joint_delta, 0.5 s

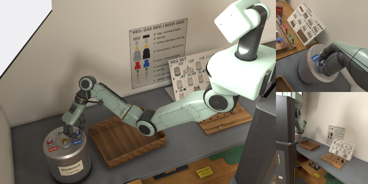R joints -13 41 77 36 -103 -60, 666 264 1026, 0 -1 -100, 7 100 -1, 18, tips 19 37 148, 31 74 150, 8 75 150, -14 48 77. Torso joints 699. Base. Camera -234 819 2115, 51 -58 -64, -76 -64 -3

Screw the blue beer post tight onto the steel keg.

R443393700258607944484t502512497i499492498m500493498r500501494 B500500500
